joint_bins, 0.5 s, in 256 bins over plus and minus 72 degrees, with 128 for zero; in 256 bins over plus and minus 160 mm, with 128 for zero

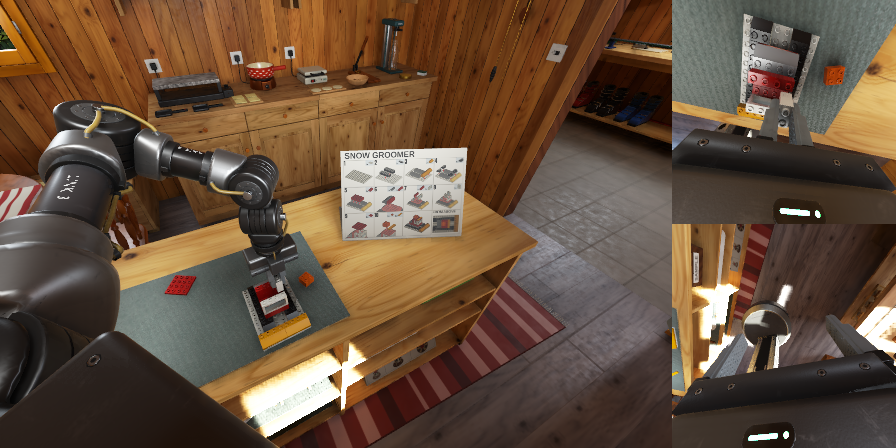R joints 136 40 -120 115 -78 32 159, 460 -305 381, 0 0 -100, 0 -100 0, 110. L joints 99 54 -119 120 -69 -5 31, 425 365 123, 0 0 -100, 85 -53 0, 14. Torso joints 784. Base. Head 28 42. Camera 124 39 687, 66 35 -67, 47 -88 0

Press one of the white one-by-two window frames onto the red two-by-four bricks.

128 128 128 128 128 128 128 255 127 128 128 127 129 127 127 17 128 128 128 128 128 128
